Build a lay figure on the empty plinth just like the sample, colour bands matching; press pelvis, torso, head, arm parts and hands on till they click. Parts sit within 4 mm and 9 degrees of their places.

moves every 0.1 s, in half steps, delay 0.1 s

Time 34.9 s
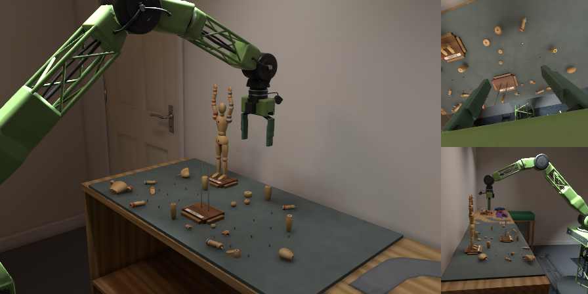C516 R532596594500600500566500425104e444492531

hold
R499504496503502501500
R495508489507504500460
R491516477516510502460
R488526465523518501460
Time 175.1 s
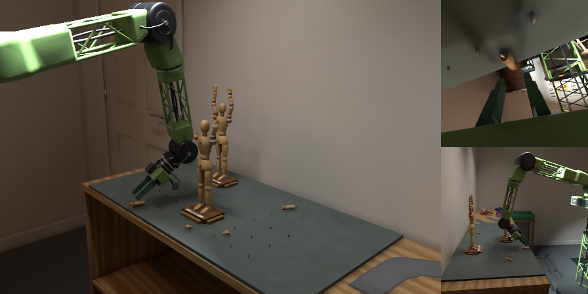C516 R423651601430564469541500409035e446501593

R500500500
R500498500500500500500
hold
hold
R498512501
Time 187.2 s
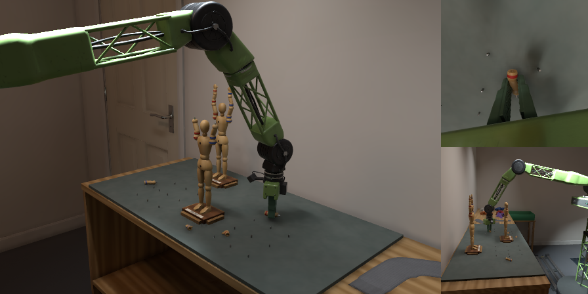C516 R545661578500600501529499596014e489503545

hold
R500498500
hold
hold
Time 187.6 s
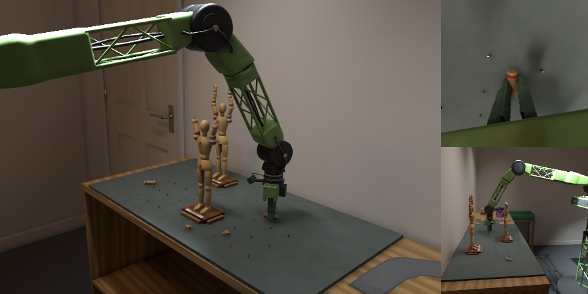C516 R545662578500600500529500596014e489503545

R500504500
R500506500
R500508500
R500506500
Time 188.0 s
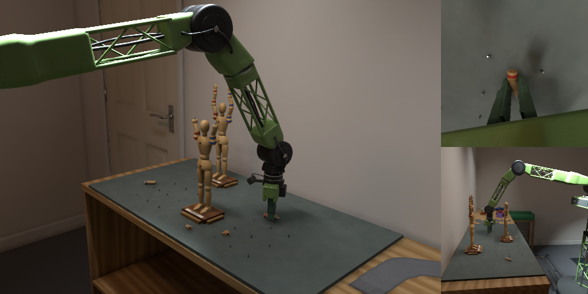C516 R545663578500600500529500596014e489504545

R500504500
hold
hold
R500502500500500500512
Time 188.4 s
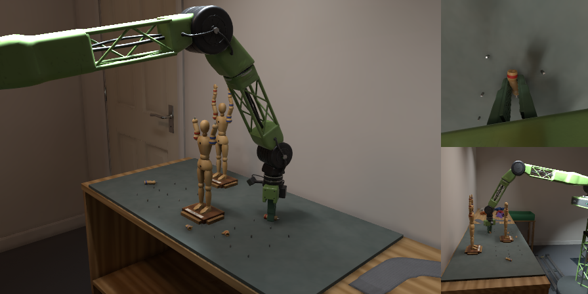C516 R545664578500600500529500596014e489505545

hold
hold
hold
R500502500
R500498500
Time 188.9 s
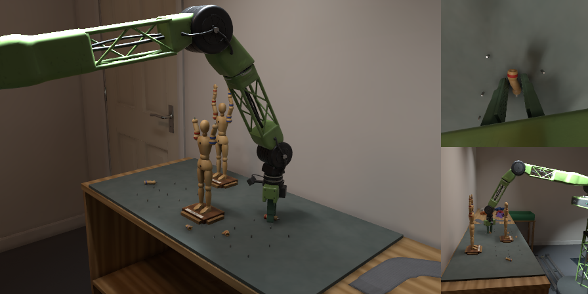C516 R545663578500600500529500596026e489504545

R500492500
R498482501501500504500
R497474499500500510500
R496474498497502521500
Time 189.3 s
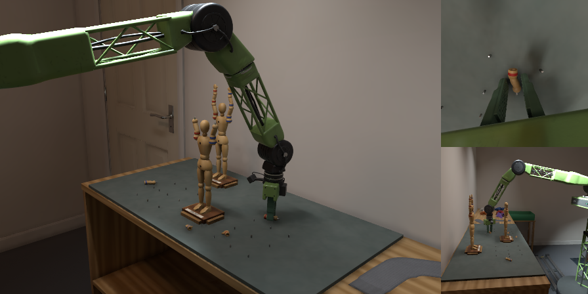C516 R545660578496600500529501596026e489502544

R493474497500502532507
R489478498505502543500
R487478502510500551500
R487482506517496554500
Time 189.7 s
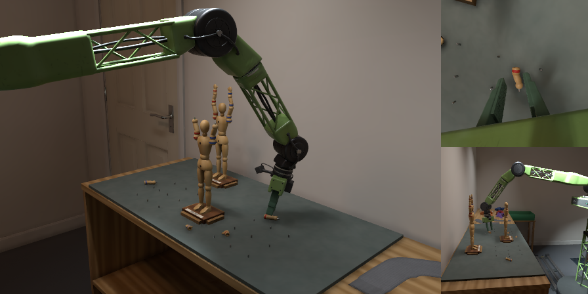C516 R542655578468595503529507596033e494510539

R491484508520496551500
R492488506521496541500
R495494503519496531500
R496502501512498518500
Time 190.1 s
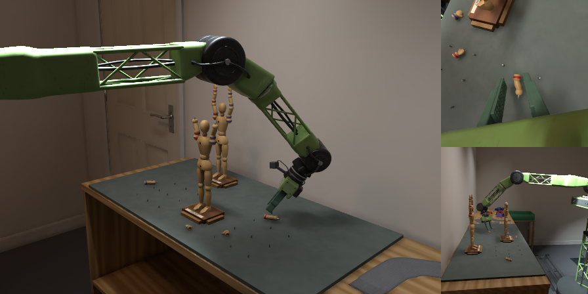C516 R541652579441580513524502597033e499527533

R497508499507500510500
hold
hold
hold
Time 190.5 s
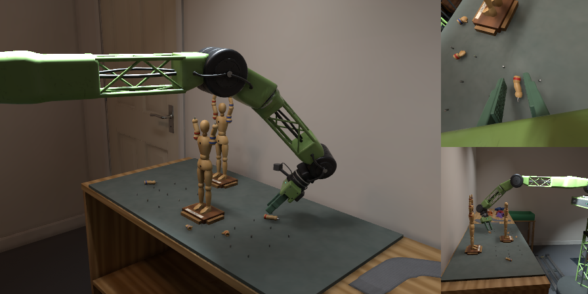C516 R541653579438577515524500597033e499531532

R500500500
R500502500
R500510500
R498522501500500500489
R498534501
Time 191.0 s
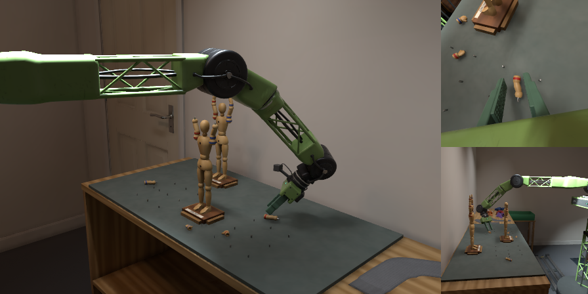C516 R540655579437577515524500597033e499533532

R498538501501500502500
R500528500
R500516500
hold
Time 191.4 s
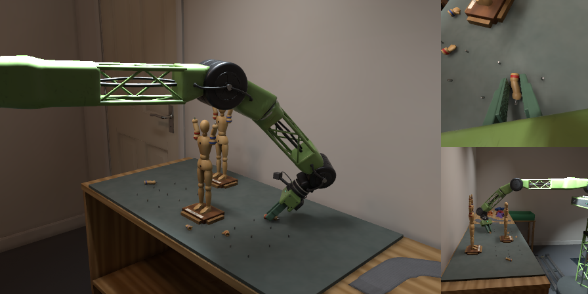C516 R540661579437576516524500597022e499539532

R500502500
R500502500500500500478
hold
hold
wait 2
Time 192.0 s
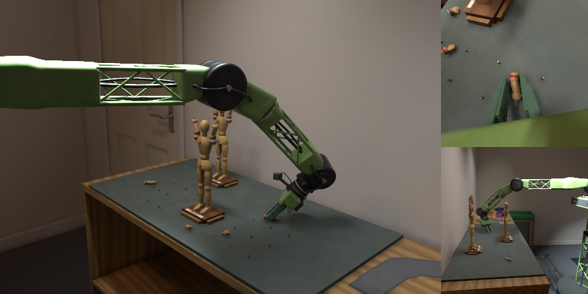C516 R540661579437576516524500597018e499540532

hold
hold
hold
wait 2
R500492500
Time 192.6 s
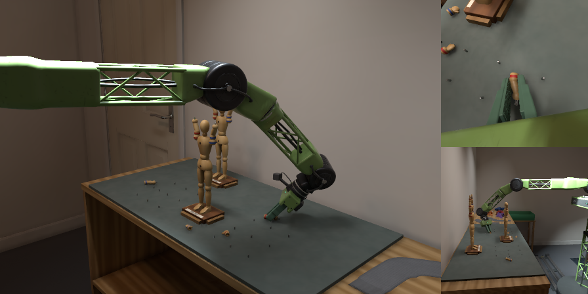C516 R540661579437576516524500597014e499540532

R500482500498502501500
R498460501491508501500
R492438503483514504500
R483410504471524507500
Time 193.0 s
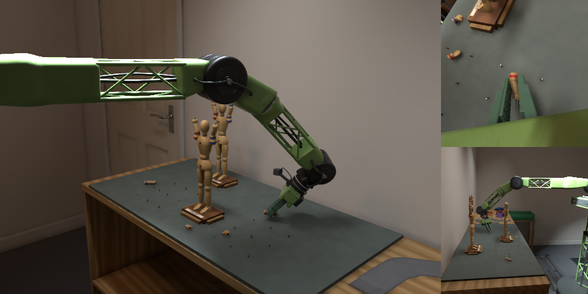C516 R540653580437576515529506595014e499531532

R475394505459532511500
R463384510452536511500
R453382513447540512500
R447380514445540511500
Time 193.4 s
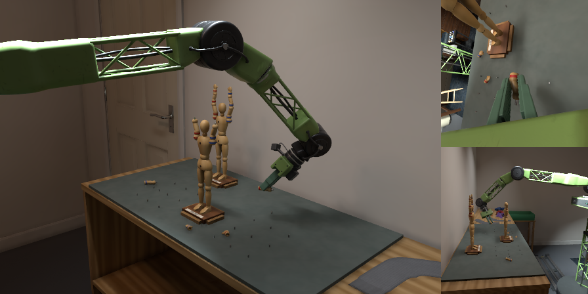C516 R532629581434575507552538576014e495508537

R442382515443540509500
R436386517442538508500
R435388518443538505500
R431392520441536502500
